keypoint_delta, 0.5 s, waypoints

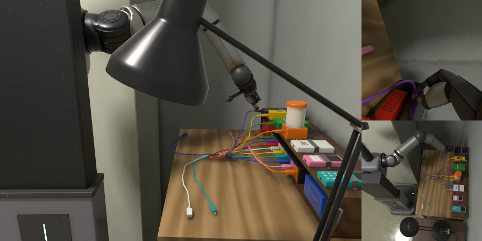R 302 286 1152, 55 84 -1, 6 -3 100, 1, tips 14 30 104, 14 49 105, 6 38 53, -8 36 47. Base. Camera 392, 0 28 96, 100 1 0

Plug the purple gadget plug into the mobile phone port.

R504502492502500516502498507t501533481i508465477m500500500r500499501
